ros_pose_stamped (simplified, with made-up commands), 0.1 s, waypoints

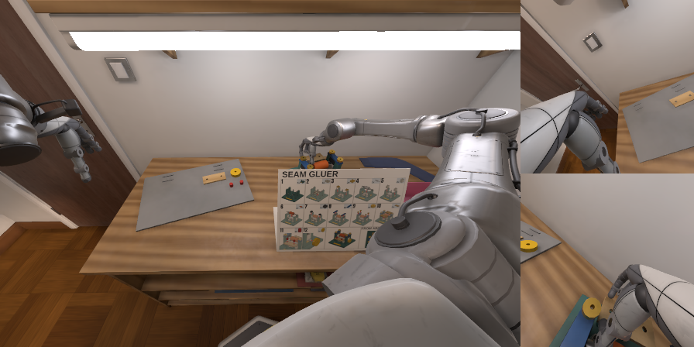R 586 -553 103, -3 20 -98, 98 -20 -7, 26, tips 15 22 122, 17 80 124, 7 48 67, -11 47 60. L 634 150 362, 0 0 -100, -100 0 0, 104, tips 9 10 133, 25 -112 135, 6 -113 135, -11 -113 131. Base. Head -30 44. Camera 126 -43 654, 62 -36 -70, -50 -86 0
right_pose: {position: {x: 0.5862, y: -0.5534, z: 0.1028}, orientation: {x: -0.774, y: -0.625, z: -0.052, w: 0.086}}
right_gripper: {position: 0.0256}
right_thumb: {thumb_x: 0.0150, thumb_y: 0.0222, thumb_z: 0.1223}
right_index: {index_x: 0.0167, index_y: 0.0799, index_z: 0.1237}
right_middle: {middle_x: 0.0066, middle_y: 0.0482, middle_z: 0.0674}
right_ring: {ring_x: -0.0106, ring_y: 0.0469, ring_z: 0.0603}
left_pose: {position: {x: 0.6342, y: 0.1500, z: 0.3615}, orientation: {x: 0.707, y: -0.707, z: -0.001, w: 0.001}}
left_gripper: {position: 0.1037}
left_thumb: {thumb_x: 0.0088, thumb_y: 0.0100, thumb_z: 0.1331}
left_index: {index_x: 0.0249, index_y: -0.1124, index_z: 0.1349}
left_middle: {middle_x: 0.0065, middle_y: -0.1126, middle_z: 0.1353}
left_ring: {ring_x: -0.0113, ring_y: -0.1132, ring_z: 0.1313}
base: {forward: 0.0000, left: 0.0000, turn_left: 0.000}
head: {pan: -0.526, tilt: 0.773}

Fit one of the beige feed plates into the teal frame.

right_pose: {position: {x: 0.5882, y: -0.5538, z: 0.0997}, orientation: {x: -0.774, y: -0.625, z: -0.050, w: 0.090}}
right_gripper: {position: 0.0108}
right_thumb: {thumb_x: 0.0205, thumb_y: 0.0430, thumb_z: 0.1164}
right_index: {index_x: 0.0204, index_y: 0.0603, index_z: 0.1161}
right_middle: {middle_x: 0.0066, middle_y: 0.0481, middle_z: 0.0677}
right_ring: {ring_x: -0.0106, ring_y: 0.0462, ring_z: 0.0606}
left_pose: {position: {x: 0.6344, y: 0.1501, z: 0.3613}, orientation: {x: 0.707, y: -0.707, z: -0.001, w: 0.001}}
base: {forward: 0.0002, left: 0.0000, turn_left: 0.000}
head: {pan: -0.536, tilt: 0.771}
